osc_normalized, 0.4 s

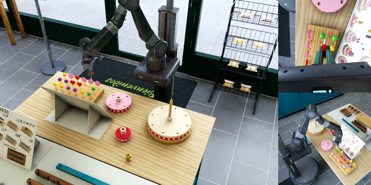R 443 -313 222, 1 -1 -100, 95 32 1, 8. Base. Camera 1646 633 1346, -68 -33 -65, -43 90 -1

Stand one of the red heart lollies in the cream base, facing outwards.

[0.031, 0.583, 0.039, -0.001, -0.013, 0.409, 1.00, 0.000, 0.000, 0.000]
